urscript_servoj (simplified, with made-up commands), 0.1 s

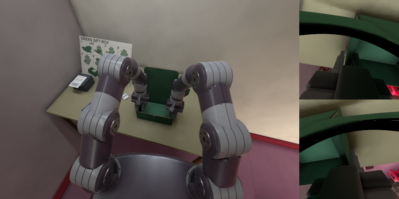R joints -13 35 17 96 7 48 16, 398 -93 39, -29 3 -96, -15 -99 1, 15. L joints -12 43 5 97 1 49 3, 434 110 42, -24 4 -97, -14 -99 -1, 30. Torso joints 643. Base. Head 6 53. Camera 18 7 711, 60 6 -80, 10 -100 0
right: servoj([-0.2185, 0.6053, 0.3035, 1.6798, 0.1266, 0.8327, 0.2742])
right: rq_move(215)
left: servoj([-0.2029, 0.7482, 0.0921, 1.6929, 0.0103, 0.8479, 0.0524])
left: rq_move(173)
set_torso([0.643])
set_base([0.000, 0.000, 0.0000])
set_head([0.0984, 0.9213])

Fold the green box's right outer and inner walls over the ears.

right: servoj([-0.2367, 0.4847, 0.3140, 1.7659, 0.0847, 0.7273, 0.3229])
right: rq_move(173)
left: servoj([-0.2065, 0.6379, 0.0964, 1.7714, -0.0003, 0.7605, 0.0646])
